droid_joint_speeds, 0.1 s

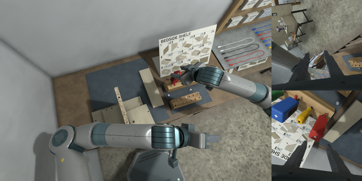R joints 50 47 -55 116 40 -84 35, 672 -262 1115, 57 3 -82, -31 94 -17, 60. L joints 67 15 -79 131 71 -51 82, 312 -200 1235, -25 -80 -55, 37 44 -82, 45. Torso joints 929. Base. Camera 394 89 1810, 33 -11 -94, -32 -95 0

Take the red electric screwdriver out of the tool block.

[-0.01, -0.14, 0.19, -0.23, 0.15, -0.24, 0.58, 0.53, -0.75, 0.20, -0.16, -0.06, -0.21, 1.31, -1.06, 0.65, 0.002, 0.000, 0.000, 0.00]
